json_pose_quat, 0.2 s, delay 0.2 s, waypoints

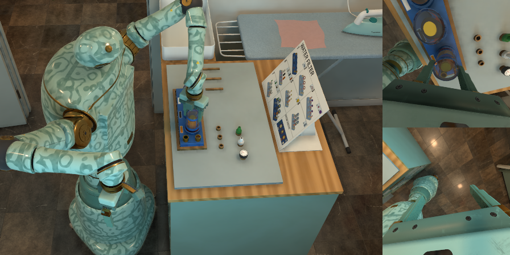R 306 -456 1232, 0 0 -100, 0 -100 0, 110. L 376 152 1010, 0 0 -100, 97 -23 0, 56. Base. Camera 673 -1069 2427, -15 62 -77, 96 27 3
{"right": {"position": [0.306, -0.456, 1.232], "rotation": [0.002, 1.000, 0.000, 0.002], "gripper": 0.110}, "left": {"position": [0.376, 0.152, 1.010], "rotation": [0.001, -0.784, -0.621, 0.001], "gripper": 0.056}, "base": [0.000, 0.000, 0.000]}

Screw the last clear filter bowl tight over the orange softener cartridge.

{"left": {"position": [0.375, 0.151, 0.999], "rotation": [0.000, -0.784, -0.621, 0.001], "gripper": 0.052}}
